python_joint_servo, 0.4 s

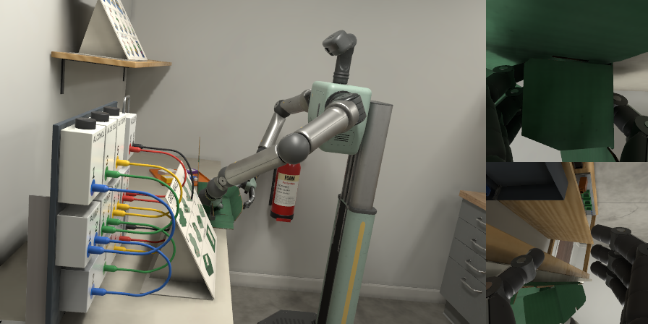R joints 58 71 -123 106 8 9 -64, 380 -238 807, 34 67 -66, -94 23 -26, 50, tips 0 -34 144, 23 34 146, 0 34 146, -23 34 146. L joints 62 47 -100 86 -16 24 -40, 552 83 884, 15 -83 -54, 98 19 -1, 59, tips 0 41 145, 23 -42 145, 0 -36 146, -23 -36 146. Torso joints 829. Base. Camera 578 1816 1451, -9 -97 -21, -99 6 13
right.servo_j([1.006, 1.243, -2.153, 1.858, 0.143, 0.151, -1.125])
right.gripper.move(0.050)
right.move_thumb(0.000, -0.034, 0.144)
right.move_index(0.023, 0.034, 0.146)
right.move_middle(0.000, 0.034, 0.146)
right.move_ring(-0.023, 0.034, 0.146)
left.servo_j([1.088, 0.821, -1.750, 1.499, -0.278, 0.417, -0.691])
left.gripper.move(0.059)
left.move_thumb(0.000, 0.041, 0.145)
left.move_index(0.023, -0.042, 0.145)
left.move_middle(0.000, -0.036, 0.146)
left.move_ring(-0.023, -0.036, 0.146)
torso.move(0.829)
base.move(0.000, 0.000, 0.000)

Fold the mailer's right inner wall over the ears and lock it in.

right.servo_j([1.006, 1.240, -2.152, 1.861, 0.141, 0.145, -1.125])
right.gripper.move(0.060)
right.move_thumb(0.000, -0.039, 0.145)
right.move_index(0.023, 0.039, 0.146)
right.move_middle(0.000, 0.039, 0.146)
right.move_ring(-0.023, 0.039, 0.147)
left.servo_j([1.077, 0.820, -1.760, 1.494, -0.265, 0.398, -0.719])
left.gripper.move(0.057)
left.move_thumb(0.000, 0.038, 0.145)
left.move_index(0.023, -0.038, 0.146)
left.move_ring(-0.023, -0.037, 0.146)
base.move(0.000, 0.000, 0.001)
